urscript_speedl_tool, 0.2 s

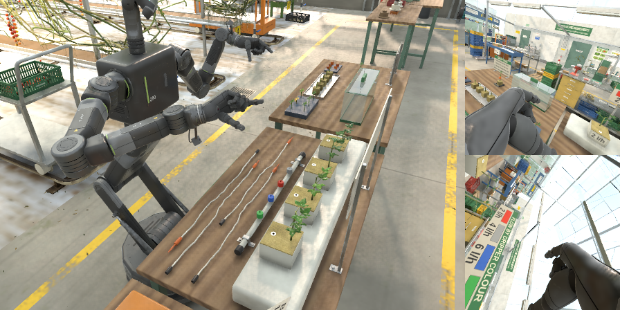R 47 466 907, 85 -4 -53, 50 -30 81, 72, tips 15 -12 123, 15 105 124, 6 43 74, -10 40 67, -21 39 60. L 128 544 1676, 44 55 -71, -90 20 -40, 72, tips 15 12 123, 15 -105 124, 6 -43 75, -10 -40 66, -21 -39 60. Base. Camera 917, -1 56 83, 100 1 0

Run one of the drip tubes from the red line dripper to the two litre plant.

speedl(in_tool([0.169, -0.419, 0.130, 1.53, 0.93, 0.79]), a=5) # right
rq_move(64) # right
set_thumb([0.000, 0.000, 0.000]) # right
set_index([0.000, 0.000, 0.000]) # right
set_middle([0.000, 0.000, 0.000]) # right
set_ring([0.000, 0.000, 0.000]) # right
set_little([0.000, 0.000, 0.000]) # right
speedl(in_tool([0.000, 0.000, 0.000, 0.00, 0.00, 0.00]), a=5) # left
rq_move(64) # left
set_thumb([0.000, 0.000, 0.000]) # left
set_index([0.000, 0.000, 0.000]) # left
set_middle([0.000, 0.000, 0.000]) # left
set_ring([0.000, 0.000, 0.000]) # left
set_little([0.000, 0.000, 0.000]) # left
set_base([0.000, 0.000, 0.00])
